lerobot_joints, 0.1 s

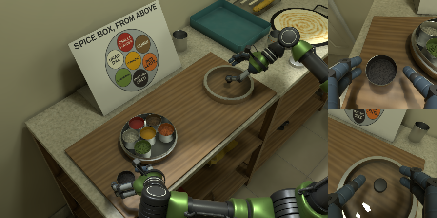R joints 18 -7 119 49 -90 46, 545 -243 106, 77 4 -64, 21 -96 20, 62, tips 0 -40 145, 12 39 146, -12 39 147. L joints 26 14 86 55 -90 33, 658 334 61, 77 -11 -63, -24 -96 -12, 75, tips 0 47 145, 12 -45 147, -12 -46 147. Torso joints 649. Camera 304 726 990, 32 -57 -76, -87 -48 -1
{"right_j1.pos": 17.9, "right_j2.pos": -7.5, "right_j3.pos": 118.8, "right_j4.pos": 48.9, "right_j5.pos": -90.2, "right_j6.pos": 46.0, "right_grip.pos": 49, "right_thumb_x.pos": 0.0, "right_thumb_y.pos": -39.8, "right_thumb_z.pos": 145.4, "right_index_x.pos": 11.5, "right_index_y.pos": 38.5, "right_index_z.pos": 146.3, "right_middle_x.pos": -11.5, "right_middle_y.pos": 39.4, "right_middle_z.pos": 146.8, "left_j1.pos": 25.9, "left_j2.pos": 13.6, "left_j3.pos": 85.6, "left_j4.pos": 55.2, "left_j5.pos": -90.5, "left_j6.pos": 33.0, "left_grip.pos": 60, "left_thumb_x.pos": 0.0, "left_thumb_y.pos": 46.7, "left_thumb_z.pos": 145.4, "left_index_x.pos": 11.5, "left_index_y.pos": -45.5, "left_index_z.pos": 146.9, "left_middle_x.pos": -11.5, "left_middle_y.pos": -45.8, "left_middle_z.pos": 146.7, "t1.pos": 648.6}

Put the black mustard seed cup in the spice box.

{"right_j1.pos": 17.9, "right_j2.pos": -7.5, "right_j3.pos": 118.9, "right_j4.pos": 48.8, "right_j5.pos": -90.2, "right_j6.pos": 46.2, "right_grip.pos": 49, "right_thumb_x.pos": 0.0, "right_thumb_y.pos": -40.1, "right_thumb_z.pos": 145.5, "right_index_x.pos": 11.5, "right_index_y.pos": 38.6, "right_index_z.pos": 146.3, "right_middle_x.pos": -11.5, "right_middle_y.pos": 39.3, "right_middle_z.pos": 146.8, "left_j1.pos": 25.9, "left_j2.pos": 13.6, "left_j3.pos": 85.6, "left_j4.pos": 55.2, "left_j5.pos": -90.5, "left_j6.pos": 33.0, "left_grip.pos": 56, "left_thumb_x.pos": 0.0, "left_thumb_y.pos": 42.7, "left_thumb_z.pos": 145.4, "left_index_x.pos": 11.5, "left_index_y.pos": -41.5, "left_index_z.pos": 146.9, "left_middle_x.pos": -11.5, "left_middle_y.pos": -41.8, "left_middle_z.pos": 146.7, "t1.pos": 648.5}
